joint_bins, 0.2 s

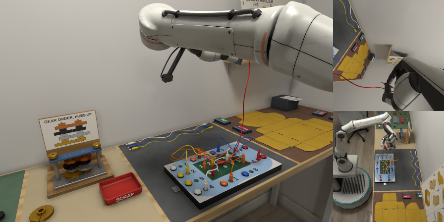R joints -10 8 75 -117 115 -29, 537 -187 368, -47 -82 -31, 85 -52 9, 0, tips 25 53 155, 26 78 157, 9 62 94, -15 60 84, -31 58 76. Torso joints 296. Base. Camera 90 313 419, 84 -44 -31, -48 -88 -3

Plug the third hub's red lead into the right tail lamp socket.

126 122 136 126 118 132 0 128 128 128 128 128 128 128 128 128 128 128 128 128 128 128 128 128 128 128
